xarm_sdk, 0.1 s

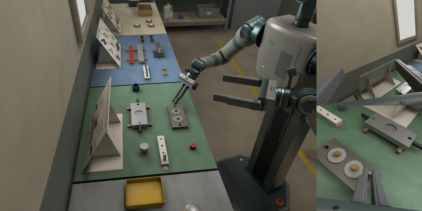R 469 -342 911, 66 16 -74, 23 -97 0, 9. L 585 185 1363, 66 -74 -7, -75 -66 -5, 128. Base. Camera 1071 744 1829, -33 -72 -61, -91 41 0
right.set_servo_cartesian([469.4, -342.4, 911.4, -179.9, -42.6, 13.5])
right.set_gripper_position(57)
left.set_servo_cartesian([585.2, 185.3, 1362.6, -145.9, -85.1, -82.5])
left.set_gripper_position(850)
base.move(0.0, 0.0, 0.0)

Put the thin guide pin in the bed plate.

right.set_servo_cartesian([469.0, -342.8, 904.5, -179.9, -42.6, 13.5])
right.set_gripper_position(3)
left.set_servo_cartesian([585.3, 185.3, 1362.5, -146.7, -85.0, -81.6])
base.move(0.1, 0.0, 0.0)
